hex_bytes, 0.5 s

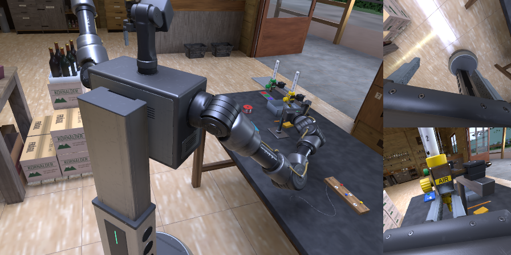R 525 585 1157, -6 0 100, 100 0 6, 18. L -273 385 1369, 0 100 0, 87 0 -50, 110. Base. Camera 820, 3 54 84, 100 -6 0

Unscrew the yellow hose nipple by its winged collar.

8008027FD34E803803FD1800800800800800800000800800800
